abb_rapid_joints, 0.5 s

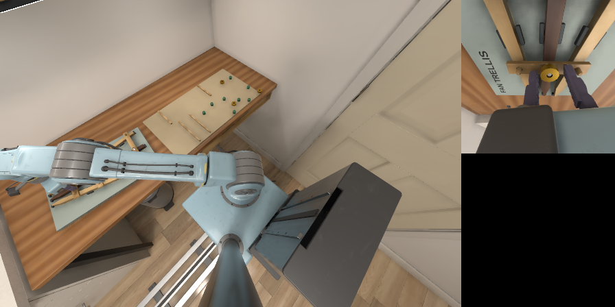R joints -47 69 -14 42 -9 83 97, 582 479 934, 0 0 -100, -99 -10 0, 37. Torso joints 580. Base. Camera -17 140 1546, 30 -32 -90, -72 -69 0
MoveAbsJ [-47.1,68.9,-14.4,42.4,-9.2,82.6,97.2], vmax, fine, tool0;
g_MoveTo 37.4;
Set_torso [579.6];
Set_base [0.0,0.0,0.0];

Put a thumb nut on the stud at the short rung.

MoveAbsJ [-46.1,58.8,-13.2,58.6,-8.6,74.9,90.9], vmax, fine, tool0;
g_MoveTo 33.4;
Set_base [0.0,0.1,0.0];
